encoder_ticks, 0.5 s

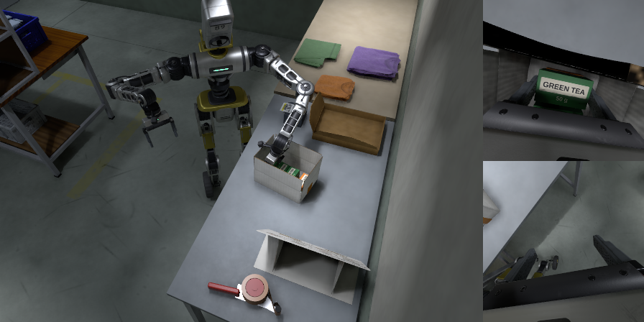R joints 70 79 -51 121 89 -90 21, 407 -321 307, 32 11 -94, 34 -94 0, 110. L joints 76 35 -98 76 97 -74 -97, 476 169 70, -17 -17 -97, -70 71 0, 87. Torso joints 471. Base. Camera 1503 -121 1411, -63 9 -77, 19 98 -4
2845,2944,1463,3422,3062,1027,2285,110,2916,2445,938,2911,3152,1210,948,87,471,0,0,2048

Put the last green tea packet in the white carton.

2845,2944,1463,3421,3062,1027,2284,110,2906,2439,937,2900,3148,1217,942,99,471,0,0,2048
